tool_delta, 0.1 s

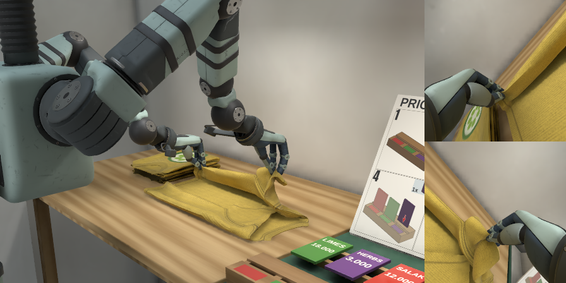R 119 368 1246, 17 97 14, 77 -22 59, 0, tips 12 35 105, 19 43 106, 3 45 106, -11 38 102. L -53 416 1485, 33 91 26, -72 42 -55, 0, tips 14 -34 104, 19 -43 106, 3 -39 105, -11 -38 102. Base. Camera 465, -1 23 97, 100 5 0

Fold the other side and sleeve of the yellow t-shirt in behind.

R499501501501500499500t507541475i496475486m501487493r500500500 L500499500500500500500t505464477i495525486m502512493r500500500 B500500500
